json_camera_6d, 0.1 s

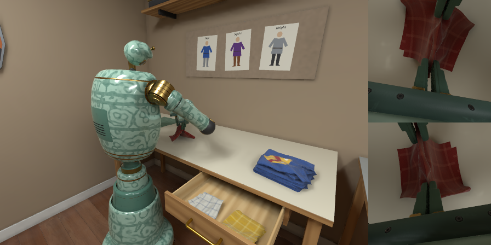R -9 44 1334, -15 78 61, 92 -11 37, 2. L -44 18 1418, 13 99 1, -92 13 -37, 8. Base. Camera 1320, -1 -96 -29
{"right": {"position": [-0.009, 0.044, 1.334], "rotation": [-0.361, -0.615, 0.701, 0.920, -0.115, 0.374], "gripper": 0.002}, "left": {"position": [-0.044, 0.018, 1.418], "rotation": [0.369, -0.035, -0.929, -0.920, 0.127, -0.371], "gripper": 0.008}, "base": [0.000, 0.000, 0.000]}

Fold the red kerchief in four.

{"right": {"position": [-0.008, 0.035, 1.331], "rotation": [-0.361, -0.617, 0.700, 0.920, -0.115, 0.374], "gripper": 0.005}, "left": {"position": [-0.044, 0.009, 1.414], "rotation": [0.368, -0.036, -0.929, -0.921, 0.124, -0.370], "gripper": 0.005}, "base": [0.000, 0.000, 0.000]}
